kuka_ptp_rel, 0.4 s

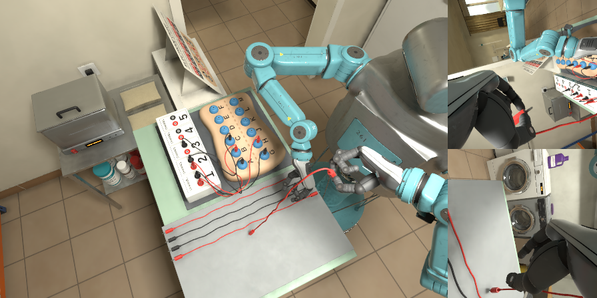R joints 103 40 -102 130 47 -46 7, 447 -34 1010, 60 0 -80, -1 100 0, 17, tips 15 24 124, 15 70 126, 6 43 74. L joints 95 22 -31 102 91 -84 -60, 466 26 1336, 73 -43 -54, 51 86 0, 1, tips 18 -34 106, 19 -57 107, 7 -45 63. Torso joints 303. Base. Camera 757 87 1896, -22 -39 -89, -83 56 -3

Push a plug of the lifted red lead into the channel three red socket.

R: PTP_REL {A1 -3.01, A2 -5.35, A3 -1.23, A4 -5.70, A5 -4.18, A6 0.41, A7 1.97}
R: GRIP(17.4)
L: PTP_REL {A1 3.81, A2 -2.12, A3 -0.28, A4 -6.94, A5 0.47, A6 -1.13, A7 -2.74}
L: GRIP(0.0)
SET_torso({t1 1.2})
